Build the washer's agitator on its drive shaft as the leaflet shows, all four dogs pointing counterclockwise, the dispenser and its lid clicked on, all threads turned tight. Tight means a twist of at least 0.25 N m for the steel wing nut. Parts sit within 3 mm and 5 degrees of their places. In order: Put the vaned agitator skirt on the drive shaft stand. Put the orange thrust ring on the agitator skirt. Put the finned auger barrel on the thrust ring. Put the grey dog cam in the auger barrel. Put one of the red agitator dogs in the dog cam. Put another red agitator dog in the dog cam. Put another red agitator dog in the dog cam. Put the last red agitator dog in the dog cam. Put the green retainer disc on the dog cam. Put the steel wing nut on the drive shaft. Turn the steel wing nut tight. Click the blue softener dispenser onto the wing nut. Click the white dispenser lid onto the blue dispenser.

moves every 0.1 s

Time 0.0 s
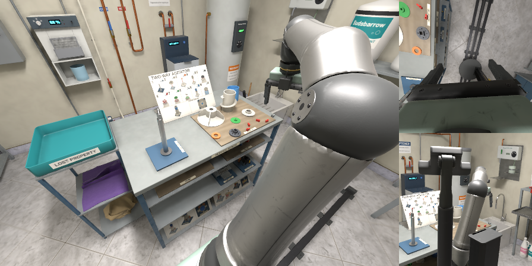C540 R575575374515599501574490434110e540527288

hold
R500498500
R500492500e500492500
R500485500e500484500
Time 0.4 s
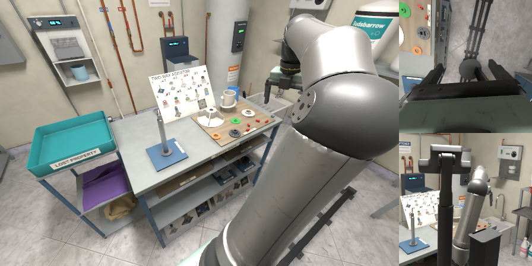C540 R575575374515599501574490434110e540528288

R500479500e500480500
R500475500e500480501
R500477500e500480500
R500479500e500480500
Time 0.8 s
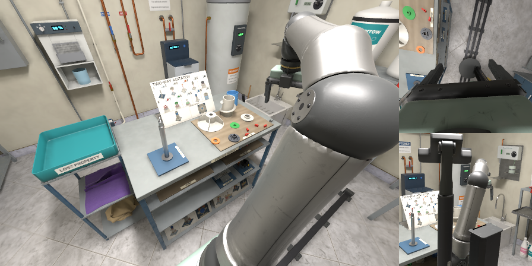C540 R575573374515599501574490434110e540528288

R500480500e500480500
R499480500e500480500
R500482500e500480500
R500481500e500480500
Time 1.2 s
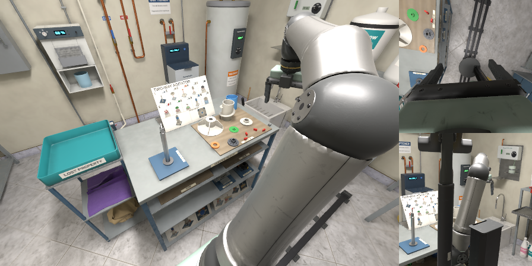C540 R575574374515599501574490434110e540527288

R500480500e500480500
R500482500e500480500
R500488500e500481499
hold
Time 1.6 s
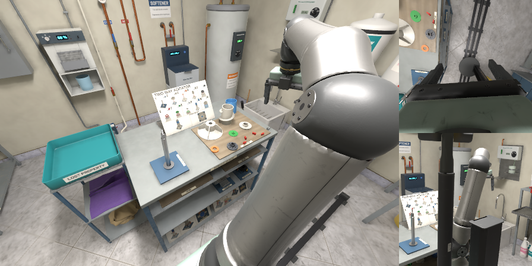C540 R575575374515599501574490434110e540527288

hold
hold
hold
hold
B500499500
